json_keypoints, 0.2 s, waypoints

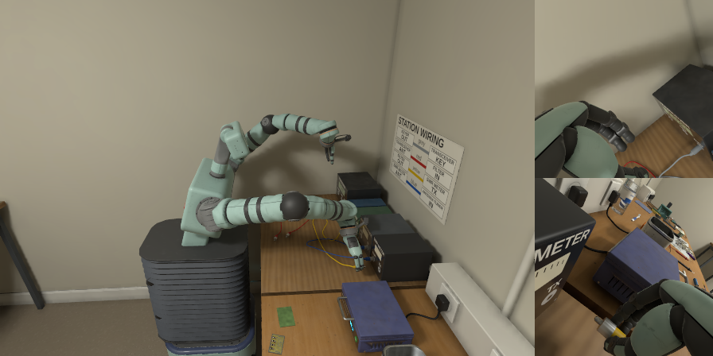R 641 -299 62, 16 -1 -99, -7 -100 0, 10, tips 13 28 104, 20 51 105, 6 50 105. L 619 102 324, 18 1 -98, 1 -100 -1, 28, tips 13 -19 105, 20 -60 105, 6 -60 106. Base. Camera 311 -1135 822, 1 91 -42, 100 -3 -4
{"right": {"points": [621.8, -297.9, 180.5, 642.1, -284.7, 62.1, 640.1, -314.2, 62.1], "thumb": [12.6, 28.3, 104.2], "index": [19.8, 50.9, 105.2], "middle": [5.7, 50.1, 104.9]}, "left": {"points": [597.5, 101.7, 441.6, 619.2, 78.3, 323.4, 618.9, 126.6, 323.7], "thumb": [12.8, -18.9, 104.6], "index": [20.4, -59.8, 105.1], "middle": [5.5, -59.8, 105.6]}, "base": [0.0, 0.0, 0.000]}

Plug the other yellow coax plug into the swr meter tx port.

{"right": {"points": [628.7, -299.8, 168.3, 649.2, -289.2, 50.1, 649.2, -309.2, 50.0], "thumb": [14.1, 41.9, 99.6], "index": [18.4, 43.2, 102.5], "middle": [4.9, 45.3, 103.1]}, "left": {"points": [597.3, 101.8, 441.7, 619.0, 78.5, 323.5, 618.7, 126.7, 323.8], "thumb": [13.0, -18.7, 104.6], "index": [21.0, -60.4, 105.3], "middle": [5.0, -60.5, 105.2]}}
